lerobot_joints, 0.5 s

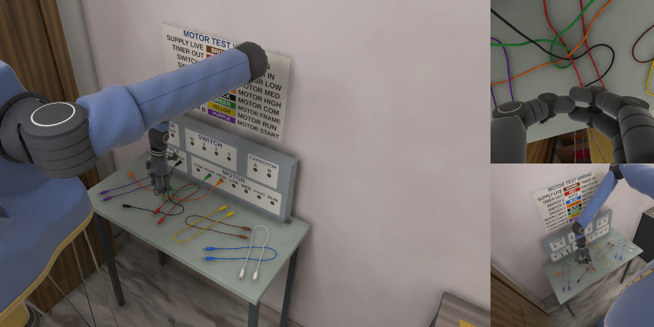R joints 94 23 -130 114 -50 -6 -62, 578 -71 89, -9 6 -99, -54 -84 -1, 0, tips 0 -8 157, 15 5 159, -15 5 159. Torso joints 907. Camera -417 -861 1178, 73 30 -61, 40 -91 3
{"j1.pos": 94.1, "j2.pos": 23.3, "j3.pos": -130.0, "j4.pos": 113.6, "j5.pos": -49.7, "j6.pos": -5.7, "j7.pos": -62.4, "grip.pos": 0, "thumb_x.pos": 0.0, "thumb_y.pos": -7.6, "thumb_z.pos": 156.6, "index_x.pos": 15.2, "index_y.pos": 5.0, "index_z.pos": 158.8, "middle_x.pos": -15.2, "middle_y.pos": 5.0, "middle_z.pos": 158.8, "t1.pos": 907.3}

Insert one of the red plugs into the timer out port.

{"j1.pos": 90.6, "j2.pos": 21.2, "j3.pos": -131.5, "j4.pos": 111.7, "j5.pos": -50.3, "j6.pos": -7.7, "j7.pos": -89.5, "grip.pos": 0, "thumb_x.pos": 0.0, "thumb_y.pos": 4.2, "thumb_z.pos": 148.6, "index_x.pos": 15.2, "index_y.pos": -4.7, "index_z.pos": 152.4, "middle_x.pos": -15.2, "middle_y.pos": -4.7, "middle_z.pos": 152.3, "t1.pos": 904.8}
